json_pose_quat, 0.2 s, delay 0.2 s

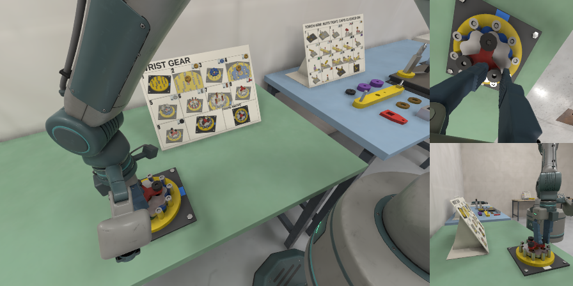R 475 365 81, 0 -1 -100, -99 17 0, 27. Camera 175 368 499, 57 -45 -69, -65 -76 -4
{"arm": {"position": [0.475, 0.365, 0.081], "rotation": [0.003, 0.645, -0.764, 0.003], "gripper": 0.027}}

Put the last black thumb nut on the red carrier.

{"arm": {"position": [0.483, 0.376, 0.081], "rotation": [0.000, 0.224, -0.974, 0.001], "gripper": 0.018}}
